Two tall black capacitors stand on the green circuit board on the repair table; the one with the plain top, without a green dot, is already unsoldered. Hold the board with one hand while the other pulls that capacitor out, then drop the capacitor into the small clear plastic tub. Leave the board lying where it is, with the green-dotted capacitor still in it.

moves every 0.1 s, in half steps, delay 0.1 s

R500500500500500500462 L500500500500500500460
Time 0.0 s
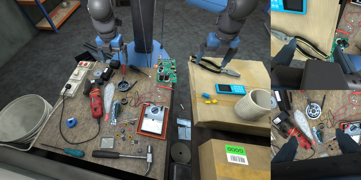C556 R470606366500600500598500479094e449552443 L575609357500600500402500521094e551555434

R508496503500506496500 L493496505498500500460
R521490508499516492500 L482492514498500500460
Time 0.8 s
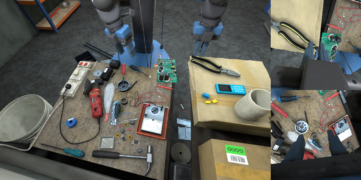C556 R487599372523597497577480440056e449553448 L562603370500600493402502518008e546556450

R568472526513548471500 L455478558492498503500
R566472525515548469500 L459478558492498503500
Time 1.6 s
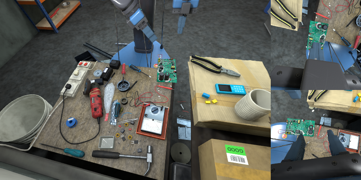C556 R517587383560580493508486401056e447555457 L546592396497598479401499513000e546547486

R542480517521526478500 L483482542493498505500
R529486511516518486500 L489486529
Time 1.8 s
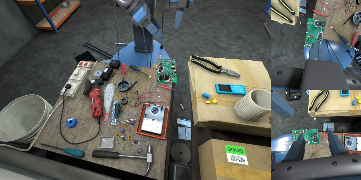C556 R522584385567574492495494400056e447555459 L543590402495597476401498512000e548542494

R517492506509510491500 L494492517498500502500
L497498506
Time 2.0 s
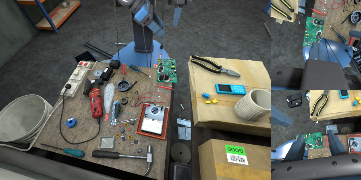C556 R525583386570571492489500401056e447555459 L542589405494597475401497512000e550539499

hold
R500498500
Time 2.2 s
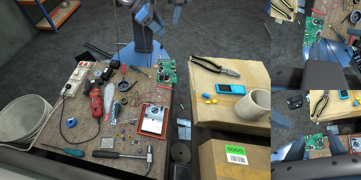C556 R525583386570571492489500401056e447555460 L542589405494597475401497512000e550538500

hold
R500502500 L500502500
R500510500e500510502 L500508500e498510500
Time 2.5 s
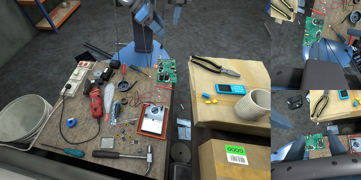C556 R525582386570571492489500401056e447555460 L542589405494597475401497512000e550538500

R500518500e500520502 L500518500e498520500
R500528500e500530500 L500528500e500530500
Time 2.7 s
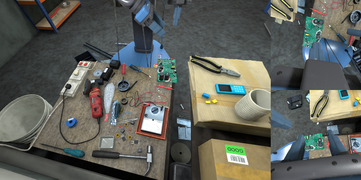C556 R526584386570571492489500401056e447556460 L542590405494597475401497512000e550539500

R500534500e500536500 L500536500e500538500
R500542500e500542502 L500542500e500540500
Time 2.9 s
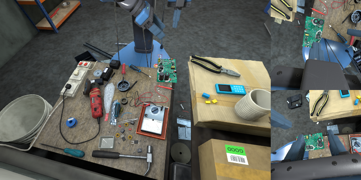C556 R525587386570571492489500401056e447559460 L542593405494597475401497512000e550542500

R500550500e500540502 L500548500e500540500
R500550500e500540502 L500548500e500540500
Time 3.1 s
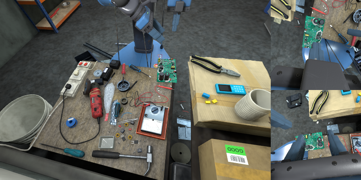C556 R525591386570571492489500401056e447564460 L542598405494597475401497512000e550547500

R500542500e500540502 L500542500e500540500
R500538500e500540500 L500538500e498540500
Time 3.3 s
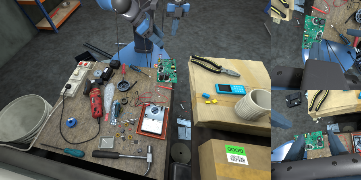C556 R526597386570571492489500401056e447568460 L542603405494597475401497512000e550551500

R500538500e500540502 L500538500e498540500
R500540500e500540502 L500540500e500540500
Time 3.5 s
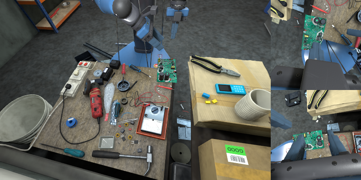C556 R526602386570571492489500401056e447573460 L542608405494597475401497512000e550556500

R500538500e500540502 L500540500e500540500
R500540500e500540502 L500540500e500540500
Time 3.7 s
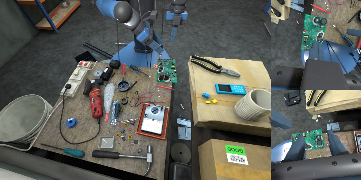C556 R526606386570571492489500401056e447577460 L542612405494597475401497512000e550560500

R500538500e500540500 L500538500e500540500
R500540500e500540502 L500540502e500540500
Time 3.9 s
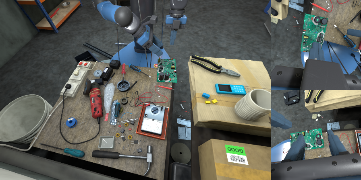C556 R526611386570571492489500401056e447582460 L542617405494597475401497512000e550565500

R500538500e500540500 L500538502e500540500
R500540500e500540502 L500540500e500540500
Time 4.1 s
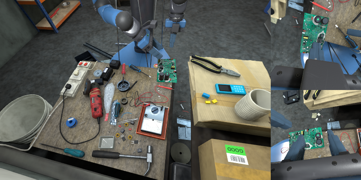C556 R526615386570571492489500401056e447586460 L542621405494597475401497512000e550569500

R500538500e500540500 L500538500e500540500
R500538500e500540500 L500538500e500540500
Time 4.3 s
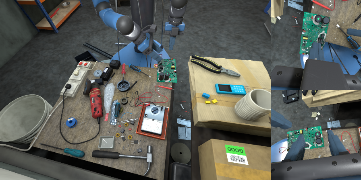C556 R526620386570571492489500401056e447591460 L542626405494597475401497512000e550574500

R500538500e500540502 L500540500e500540500
R500538500e500540502 L500540500e498540500
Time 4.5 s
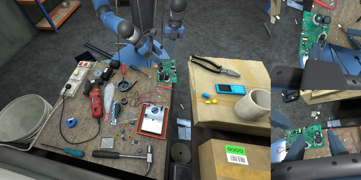C556 R526624386570571492489500401056e447595460 L542630405494597475401497512000e550578500

R500540500e500540502 L500540500e498540500
R500540500e500540500 L500538500e500540500
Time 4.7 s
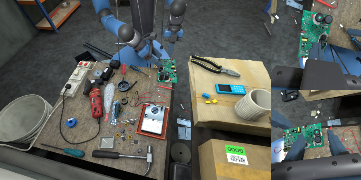C556 R526628386570571492489500401056e447600460 L542635405494597475401497512000e550583500

R500540500e500540502 L500538500e500540500
R500538500e500540502 L500538500e500540500
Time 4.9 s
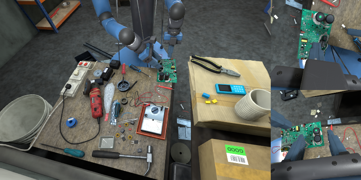C556 R526633386570571492489500401056e447604460 L542639405494597475401497512000e550587500

R500538500e500540500 L500538500e500540500
R500536500e500540500 L500534500e500540500
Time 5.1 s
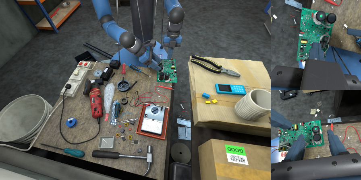C556 R526637386570571492489500401056e447609460 L542644405494597475401497512000e550592500

R500528500e500540500 L500528500e500540498
R500520500e500532500 L500520500e500532498
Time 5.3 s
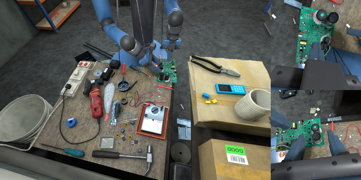C556 R526642386570571492489500401056e447613460 L542648405494597475401497512000e550596500

R500512500e500516500 L500512500e500518498
hold
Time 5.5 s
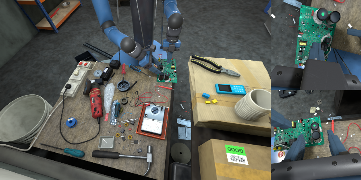C556 R525644386570571492489500401056e447617460 L542650405494597475401497512000e550600500

R500500500
hold
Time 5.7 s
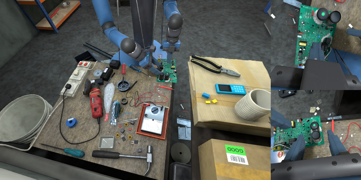C556 R526644386570571492489500401056e447617460 L542650405494597475401497512000e550601500

hold
R506512501 L500520498
R514526500 L501540494
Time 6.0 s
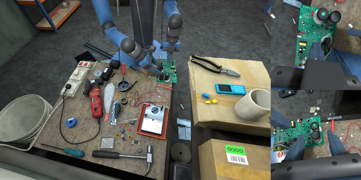C556 R525644386570571492489500401056e447617460 L542650405494597475401497512000e550600500

R518534500 L501552494500498502500
R520538500 L501558494
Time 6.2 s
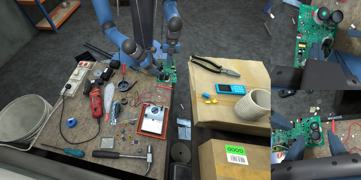C556 R527647386570571492489500401056e447617459 L542655405494597475401497512000e550601499

R518542502 L500552498
R516542502 L500540500
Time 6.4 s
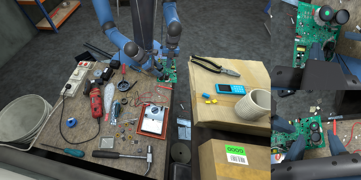C556 R529651386570571492489500401056e448617459 L542661404493596475401496511000e549601499

R512536501 L500526500
R506528499 L500516500
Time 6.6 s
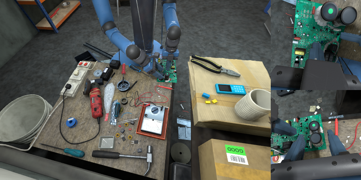C556 R531656386570571492489500401056e448617459 L542666404493596475401496511000e549601498

R504522498 L500512500
R504516498 L500516500
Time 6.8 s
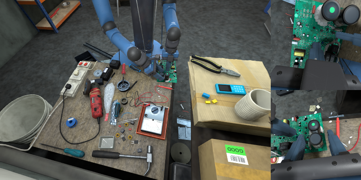C556 R532659386570571492489500401056e448617458 L542667404493596474401496511000e549601498

R502508500
R500502500
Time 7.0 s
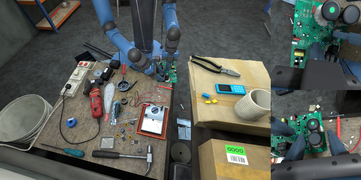C556 R532661386570571492489500401056e449617458 L542667404493596474401496511000e549601498

hold
hold
R500500498500500500460
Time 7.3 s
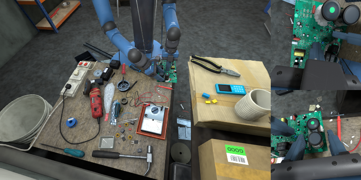C556 R532662386570571492489500401056e449617458 L542667404493596474401496511000e549602498

R500500498500500500460
R500500500500500500460
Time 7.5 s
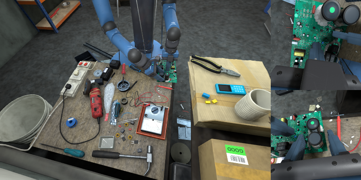C556 R532662386570571492489500401055e449617458 L542667404493596474401496511000e549602498

R500500500500500500460
R500500500500500500467
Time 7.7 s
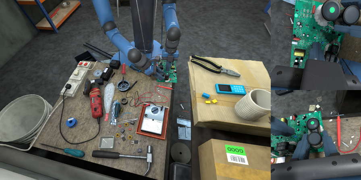C556 R532662386570571492489500401029e449617458 L542667404493596474401496511000e549602498

hold
R500498498
R500494498
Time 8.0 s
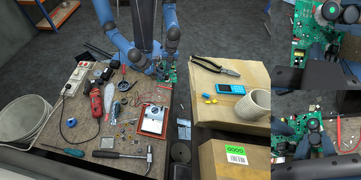C556 R532661386570571492489500401029e448617458 L542667404493596474401496511000e549602498

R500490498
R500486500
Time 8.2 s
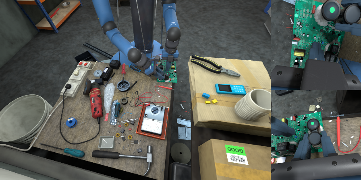C556 R532661386570571492489500401029e449617458 L542667404493596474401496511000e549602498

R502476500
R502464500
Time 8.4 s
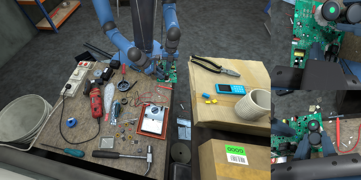C556 R532659386570571492489500401029e448617458 L542667404493596474401496511000e549602498

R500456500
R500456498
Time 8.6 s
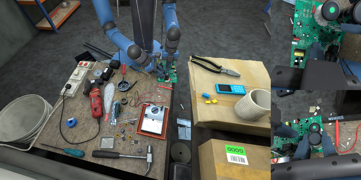C556 R532654386570571492489500401030e448617458 L542667404493596474401496511000e549602498

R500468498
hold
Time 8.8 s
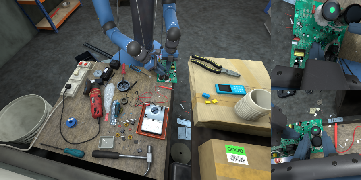C556 R532649386570571492489500401030e449617458 L542667404493596474401496511000e549602498

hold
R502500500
